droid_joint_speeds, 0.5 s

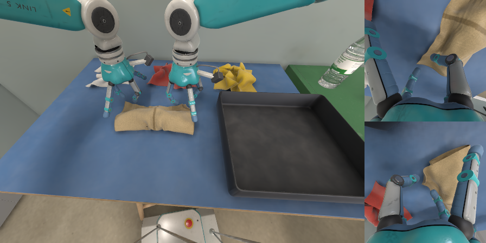R joints 66 19 -83 67 75 -70 -36, 470 -66 43, -2 1 -100, -15 99 1, 36, tips 0 -25 123, 91 0 113, 0 24 123, -93 0 111. L joints 69 21 -87 60 -100 66 -69, 511 109 42, 0 0 -100, -54 -84 0, 32, tips 0 23 123, 96 0 108, 0 -23 123, -94 0 111. Torso joints 556. Base. Head -9 52. Camera 151 -11 343, 61 -9 -79, -15 -99 0

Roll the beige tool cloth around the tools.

[-0.08, -0.09, -0.02, -0.17, -0.04, 0.08, -0.03, 0.72, 0.000, 0.000, 0.000, 0.000, 0.000, 0.000, 0.000, 0.000, 0.000, 0.000, 0.000, 0.000, -0.07, -0.12, -0.02, -0.18, -0.02, -0.07, -0.04, 0.75, 0.000, 0.000, 0.000, 0.000, 0.000, 0.000, 0.000, 0.000, 0.000, 0.000, 0.000, 0.000, 0.000, 0.000, 0.000, 0.000, 0.00, 0.00]
